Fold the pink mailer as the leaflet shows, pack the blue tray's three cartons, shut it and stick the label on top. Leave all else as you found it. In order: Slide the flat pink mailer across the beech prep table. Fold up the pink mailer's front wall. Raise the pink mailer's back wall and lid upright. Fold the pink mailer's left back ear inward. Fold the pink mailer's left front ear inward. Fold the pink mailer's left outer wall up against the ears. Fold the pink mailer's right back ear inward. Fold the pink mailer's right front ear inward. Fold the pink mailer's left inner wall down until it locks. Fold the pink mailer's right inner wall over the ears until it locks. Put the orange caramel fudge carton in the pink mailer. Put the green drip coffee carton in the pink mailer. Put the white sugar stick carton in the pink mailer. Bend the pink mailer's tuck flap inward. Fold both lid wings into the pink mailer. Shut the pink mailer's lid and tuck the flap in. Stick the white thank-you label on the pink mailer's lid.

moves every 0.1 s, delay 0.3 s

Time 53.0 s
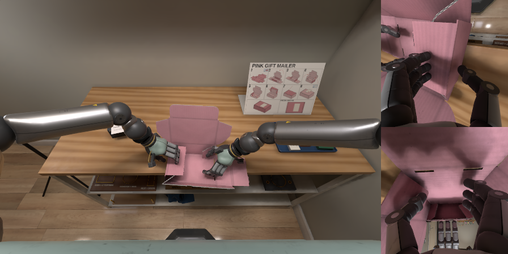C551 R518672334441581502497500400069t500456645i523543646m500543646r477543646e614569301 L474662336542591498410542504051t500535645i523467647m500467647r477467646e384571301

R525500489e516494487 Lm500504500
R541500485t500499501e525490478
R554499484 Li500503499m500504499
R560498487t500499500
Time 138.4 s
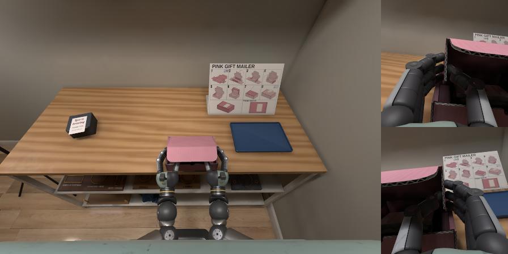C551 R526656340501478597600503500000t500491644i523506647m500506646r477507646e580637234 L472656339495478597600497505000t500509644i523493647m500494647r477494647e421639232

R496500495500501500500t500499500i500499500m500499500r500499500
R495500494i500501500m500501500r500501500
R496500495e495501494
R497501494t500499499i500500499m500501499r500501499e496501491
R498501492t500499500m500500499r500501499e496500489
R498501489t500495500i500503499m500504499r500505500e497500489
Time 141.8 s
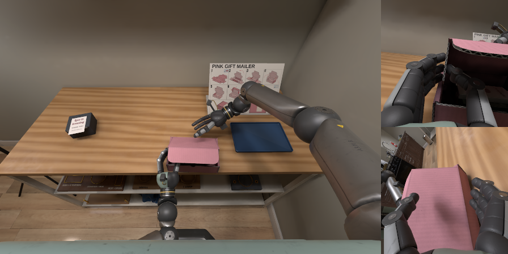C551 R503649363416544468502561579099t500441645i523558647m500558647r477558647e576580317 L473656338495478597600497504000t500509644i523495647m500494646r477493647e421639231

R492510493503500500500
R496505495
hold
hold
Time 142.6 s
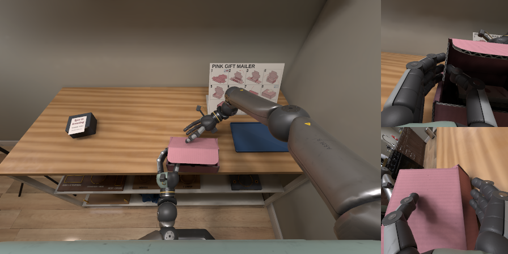C551 R495656361418545464499561579100t500440645i523558647m500558647r477558647e563582319 L473656338495478597600497504000t500509644i523495647m500494646r477493647e421639231

L501499496500501500500t500501500i500499500
L500501493t500501500m500499499r500499500
L499502487t500503500i500498500m500498500r500498500
L499503481t500506500i500493499m500493499r500493499
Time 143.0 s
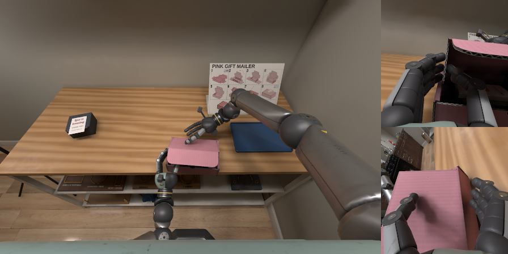C551 R495656360416545469504560580100t500440645i523558647m500558647r477558647e572587316 L473656337502477597600497498001t500511644i523493647m500492647r477492647e416637232

Rt500502500 L498502474501500504500t500510500i500489499m500490499r500491499
L496500470502501509500t500502500i500497500m500498500r500499500e490494479
L493493471503502518500t500503500i500497500m500498500r500499500
Rt500502500 L490486474505502525500t500504500i500496500m500497500r500497500
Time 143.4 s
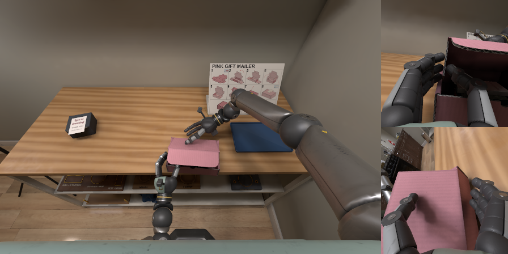C551 R495656360416545470504560580101t500439645i523558647m500558647r477558647e573587315 L473657332503477597600497497007t500513645i523490647m500490646r477489647e416637228

L488483478506503529500t500508500i500492500m500492500r500492500
L490482480506503530500t500511500i500490500m500490500r500489500
L497480484506503530500t500512500i500489500m500489500r500488500
L505479490506503530500t500512500i500488500m500488500r500488500
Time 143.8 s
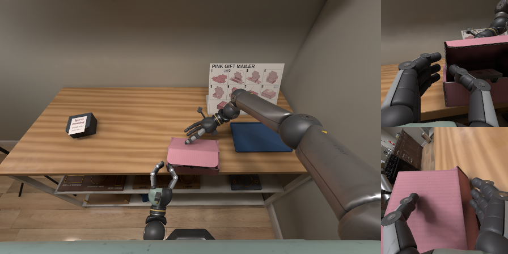C551 R495657360416545470504560580100t500440645i523558647m500558647r477558647e573587316 L470654321511475596597522495017t500519645i523484647m500484646r477485646e406633222

L512477495506503531500t500512500i500488500m500488500r500488500
L516476498506503530500t500510500i500490500m500490500r500491500e477486519
Rt500502501 L517475498506503530500t500506500i500494500r500494500
L517475499506503531500
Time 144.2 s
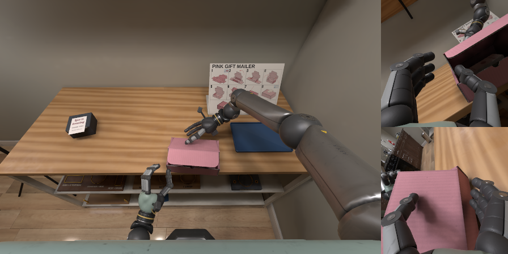C551 R495657360416545470504560580100t500440644i523558647m500558647r477558647e573587316 L470646314526477594577563494042t500531645i523472647m500472646r477471646e391625224

L518475499505504531500t500501500
L518476499505504530500
L518482502503503526500
L519489508499502521500
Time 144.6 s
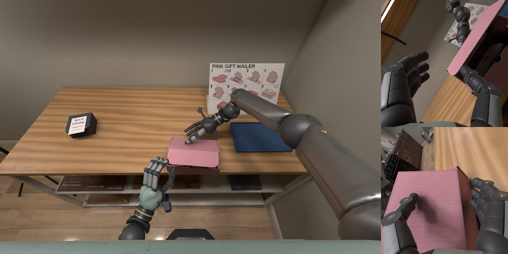C551 R495656360416545470504560580100t500440645i523558647m500558647r477558647e573587316 L477636314539485591541591498059t500539645i523463647m500463646r477463646e382619231

L519499515494502515500
L518507519490501510500e512510521
L515509517490500506500
L510508512493500504500
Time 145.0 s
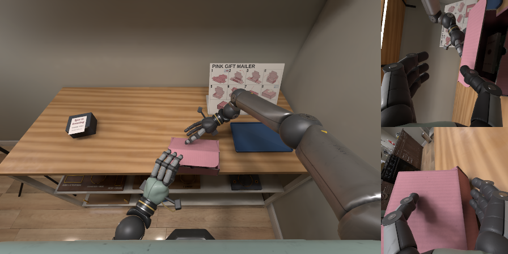C551 R495656360416545469504560580099t500440645i523558647m500558647r477558647e573587316 L485629316546499589503600499060t500540645i523462647m500462646r477462646e380617236

L505511509496500502500
R500499498502501500500 L502515507
R500500498 L501515508
R500500498502500500500 L501513510
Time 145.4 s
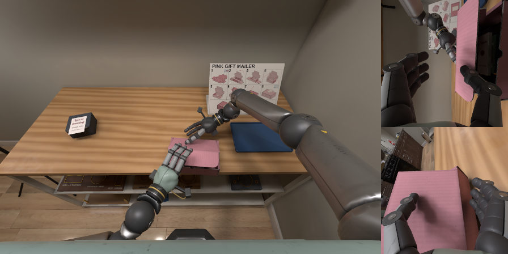C551 R495657360416545469504560580100t500440645i523558647m500558647r477558647e573587315 L491632323546516587493599486060t500539645i523462647m500462646r477462646e385621242

R500500498503500499500 L501512510
R500501498503500499500 L500511510t500503501
R500501497503500500500t500499500 L500510509
R499501496504500500500 L501509508t500503501
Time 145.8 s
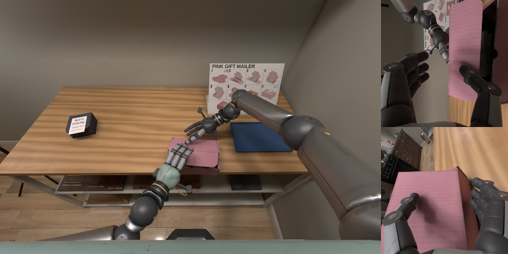C551 R495656360416546471504559581099t500441645i523558647m500558647r477558647e575588315 L492639327546517587492598484058t500538644i523462647m500462646r477462646e386622245

R500502494508500500500 L501511504
R500503493510500500500t500498499r500499500 L500512500
R500503492511500499500t500498499 L500511498
R500503493511500499500t500497499 L500509498
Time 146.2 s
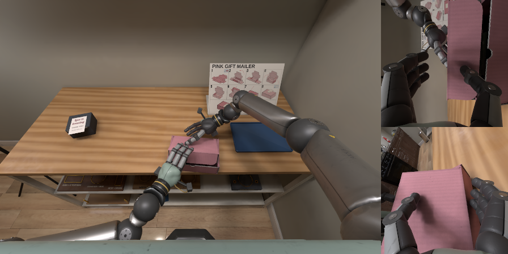C551 R495657359416548473505555583098t500442645i523558647m500558647r477559647e578590313 L492643330546518587492598484060t500540645i523462647m500462646r477462646e387622246

R499504493510500499500 L500508498
R499504494509500500500r500497501 L500507498t500499500
R500503495506499500500 L500503499
Lt500497499
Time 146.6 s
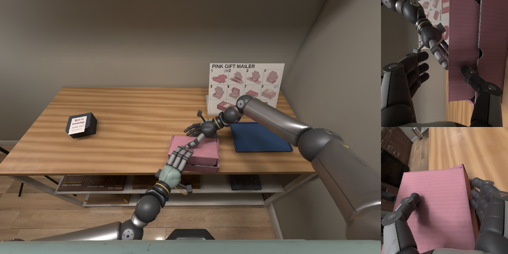C551 R495658358417552481505541591098t500442645i523558647m500558647r477560646e587594308 L492648329546518587492598484062t500542645i523462647m500462646r477462646e388623245

Rt500497500r500497500 Lt500496499
Lt500495499
R500502497501500500500r500497500 L500498500t500494500
R500502499502502500500r500497500 L498496494501501500500
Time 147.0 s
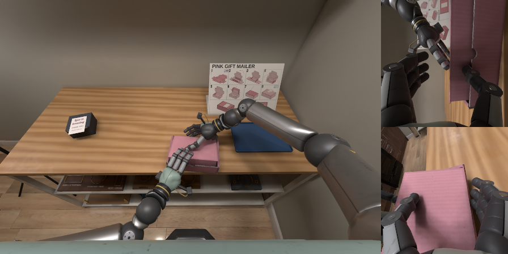C551 R495659357417554485505534594099t500441645i523558647m500558647r477559647e591596305 L492651329546518587492598484064t500544645i523462647m500462646r477462646e388623244

R501502501504503499500 L494494488t500496500i500502500m500502500r500502500
R500503499508502499500 L482494486501500500500t500496500i500505500m500505500r500505500e483487495
R499505496511501499500t500501501r500500501 L468495487501498500500t500494500i500509500m500508500r500508500e476481492
R499506494513500499500t500502501r500501500 L453496494501494500500t500491500i500511500m500510500r500510500e474477490
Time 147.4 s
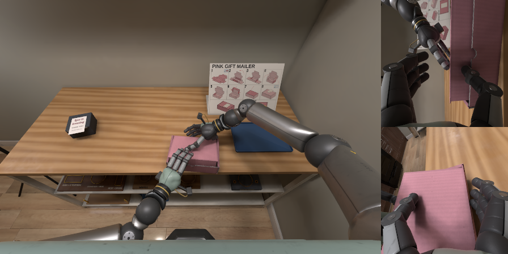C551 R495659357417554486506533594101t500439645i523558647m500558647r477558646e591596304 L491650328547518587492598484061t500541645i523462647m500462646r477462646e387623244

R499506494513500499500t500503501 L443498500501491500500t500489500i500510500m500511500r500511500e474475489
R499505495512500499500r500501500 L440499503501490499500t500493500i500505500m500504500r500505500e476474491
R499505496510500499500t500502500 L439501505501489499500t500495500i500504500m500504500r500504500e478474493
R500504497508500499500t500502500 L440501508501489500500t500499500i500501500m500500501r500501500
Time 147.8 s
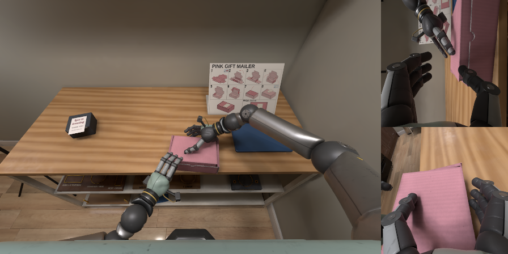C551 R495661356417556495508520598102t500438645i523558647m500558647r477557647e596599300 L478649323543518588492598484048t500535645i523470647m500469646r477469647e378615240

R500503497507500499500 L440503511500489501500t500495499i500503499m500503500r500503500
R500503498 L441504513500489500500t500499500i500501500m500501500r500501500
R501503499t500503500i500499500m500499500r500499500 L441504514501489500500t500498500i500502500m500501500r500501500
R501497502500501500500t500505500i500495500m500496500r500495500 L440504514501489500500t500493498i500504499m500504499r500503499
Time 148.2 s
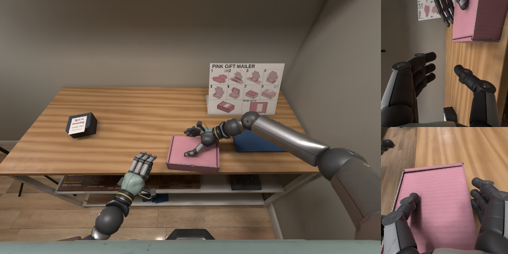C551 R495663356418557503508506600100t500440645i523558647m500558647r477558647e600601297 L452649326530516594495599485035t500528645i523476647m500475646r477476646e368604237

R501489506499500500500t500509500i500492500m500492500r500492500 L440504514500489500500t500499500i500501500m500501500r500501500
R503477510499498499500t500511500i500489500m500490500r500489500 L441504513500489500500i500498500r500499500
R505471511500495498500t500509500i500489500m500489500r500489500e497478517 L442504513501489500500r500499501
R509477506506488496500t500507500i500489500m500489500r500489500 L442504513501489501500
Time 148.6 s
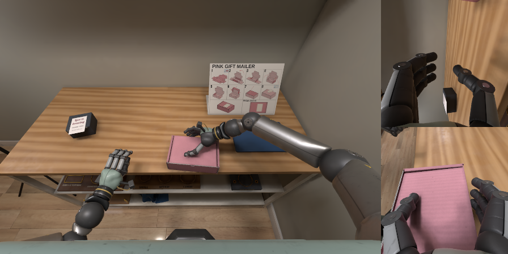C551 R495662356418557504508504600097t500441645i523556647m500557647r477557647e601601296 L426651332515515598498599485030t500525644i523479646m500477646r477477646e363595236

R513486500513481493500t500505500i500495500m500495500r500495500 L442503513500489501500e495489506
R515491496517478491500t500506500i500495500m500495500r500495500 L442504513500489500500
R517492496518476490500t500508500m500496500r500496500 L441503514500489500500
R517493495519475489500t500501500i500497500m500497500r500497500 L442504513500489500500
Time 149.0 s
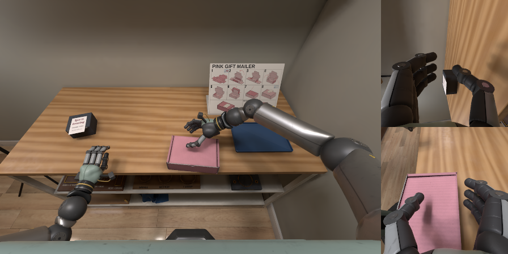C551 R497653360420560499499501600075t500452645i523543647m500544647r477544647e600593302 L399653338499515599500599485029t500524645i523477646m500478646r477477647e360589236

R516493495519475490500t500500499i500499500m500499500r500499500 L443504514500489500500
R516493494519475490500t500502500i500499500m500499500r500499500 L448507519500491500500
R517493494518476490500t500505500i500498500m500498500r500498500 L458510525500493500500
R516493494518476490500t500510499i500495499m500495499r500495499e500475507 L474513526500495500500
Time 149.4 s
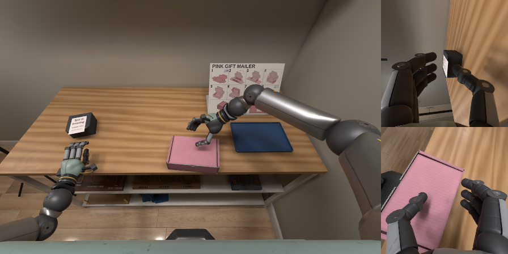C551 R504650358431572490464478591064t500457645i523539647m500539647r477539647e600582307 L373655344484514598503599486030t500525645i523477646m500478646r477477647e359585238

R516493495519475490500t500502500i500500499m500499500r500499500 L487512523
R516493495519475490500i500501500m500501500r500501500 L496507513
R517494493518476490500
R516494493518476490500 L502499499
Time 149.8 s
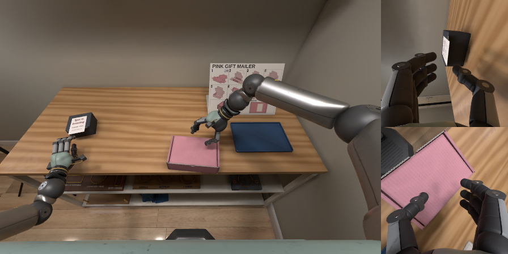C551 R511648356446584490431463563058t500461645i523537646m500537647r477537646e601572310 L355659354474514595504599487030t500525645i523477646m500478646r477477647e361590241

R516494494518474491500
R515496496516473492500
R515498497513472493500
R515498497512471493500e503486499
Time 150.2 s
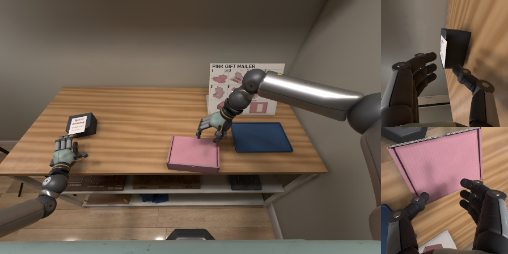C551 R517646354461592498410463522059t500461645i523538646m500538647r477537646e603564310 L353662357473514595504599487030t500525645i523477646m500478646r477477647e363593242

R515498497512471493500
R515498498511471493500 L501498499
R515499497511470494500
R515499497511470494500
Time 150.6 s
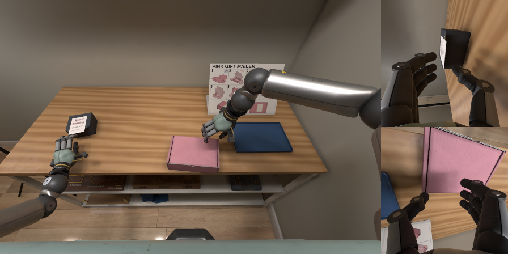C551 R524645353471596504407473476059t500461645i523538646m500538647r477537646e605559310 L353662357473514595504599486030t500525645i523477646m500478646r477477647e363593242

R515499497512471493500
R515499497512470493500
R515499497511470494500e508492493
R515498498511471494500e510492492
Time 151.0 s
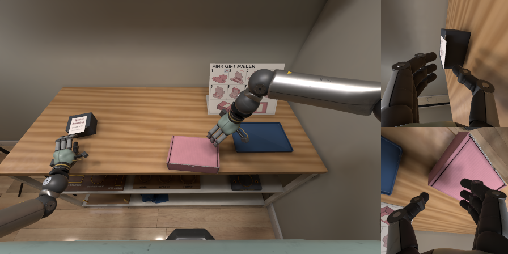C551 R530644352477597510425489434059t500461645i523538646m500538647r477537646e608555308 L353662357473514595504599486030t500525645i523477646m500478646r477477647e363593242

R514499497512471494500e512494490
R512500497510477495500
R509499498507483496500
R505499499503491498500
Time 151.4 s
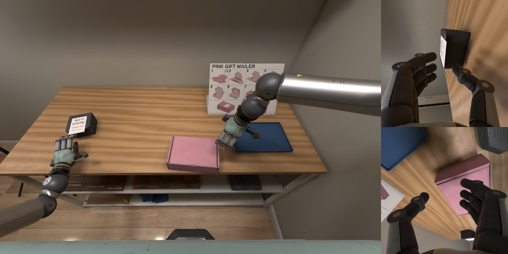C551 R536644352480596517461508408059t500461645i523538646m500538647r477537646e612552305 L353662357473514595504599486030t500525645i523477646m500478646r477477647e363593242

hold
hold
hold
hold
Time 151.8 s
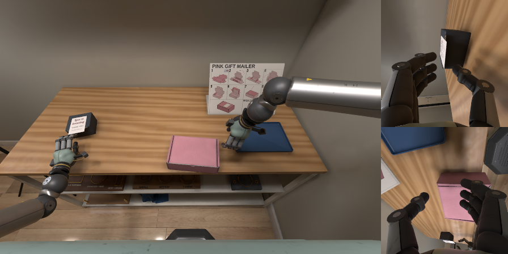C551 R540644352480595522487520403059t500461645i523538646m500538647r477537646e616551302 L353661358473514595504599486030t500525645i523477646m500478646r477477647e362593243

hold
R501499499 L501498499
R502499499
L501498499
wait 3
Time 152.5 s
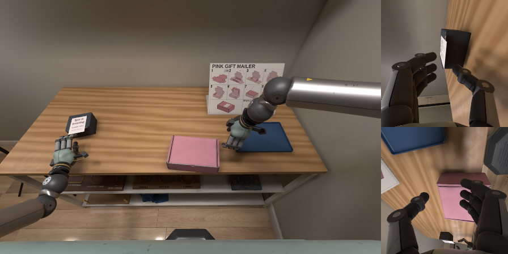C551 R540644352480595522487520403059t500461645i523538646m500538647r477537646e616551301 L353661358473514595504599486030t500525645i523477646m500478646r477477647e362593242

L500500506t500497500i500503500m500503500r500504499
L499502514500499501500t500499500i500501500m500501500r500502499
L498503522t500496499i500502500m500502500r500503499
L496504524500499500500t500498500i500502500m500502500r500502500e509511516
L496502520t500496500i500504500m500505500r500504500
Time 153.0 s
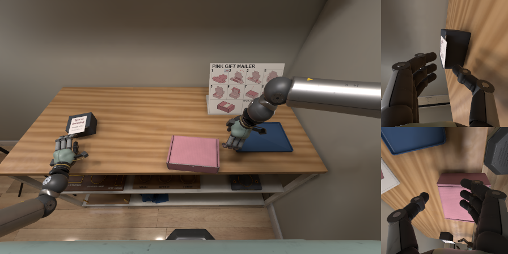C551 R540644352480595522487520403059t500461645i523538646m500538647r477537646e616551301 L353661359473514595504599486029t500524645i523477646m500478646r477478647e363594243

L497500513i500504500
L498499505t500496500i500504500m500505500r500504500
Lt500496500i500504500m500505500r500504500
L501499499i500504500m500505500r500504500
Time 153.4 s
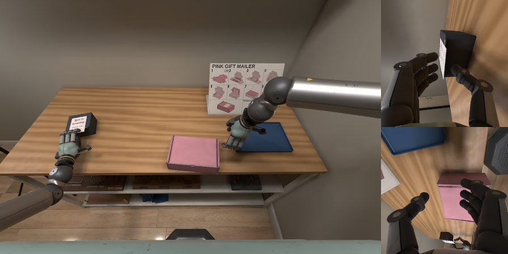C551 R540644352480595522487520403059t500461645i523538646m500538647r477537646e616551301 L351663368472514595504599487023t500521644i523480646m500481646r477481646e366598248

Lt500496500i500504500m500505500r500504500
Li500504500m500505500r500504500
Lt500496500i500504500m500505500r500504500
Lt500496500i500505500m500505500r500504500
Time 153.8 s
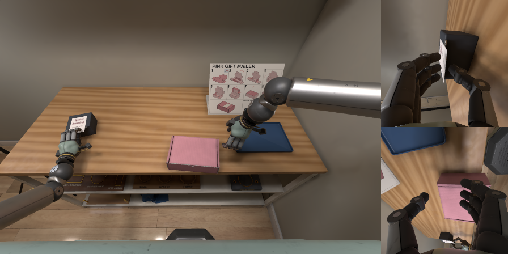C551 R540644352480595522487520403059t500461645i523538646m500538647r477537646e616551301 L351663370472514595504599486013t500517644i523485646m500487647r477486646e366599249

Li500505500m500505500r500504500
Lt500496500i500505500r500504500
Li500505500m500501499r500504500
Lt500496500m500500499
